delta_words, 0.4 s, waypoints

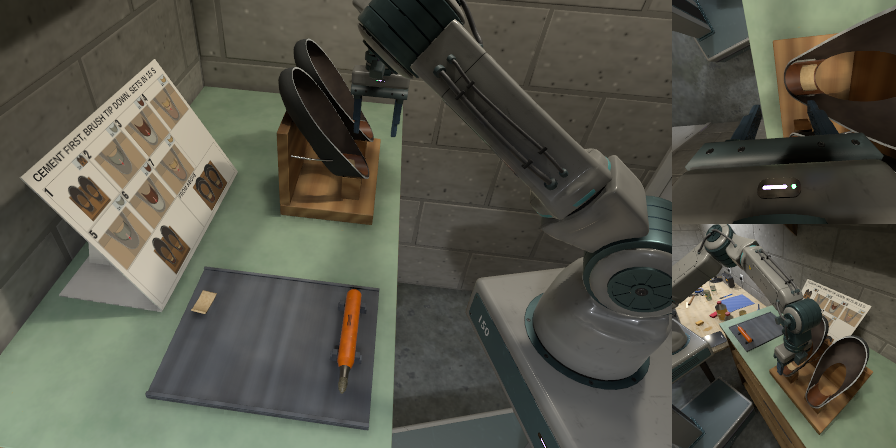R 103 494 858, -2 99 -13, -99 0 13, 66. Camera 665, 3 66 75, 100 -4 0

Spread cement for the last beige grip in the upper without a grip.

R left 23 up 12 near 153 tipnear 13 tipleft 1
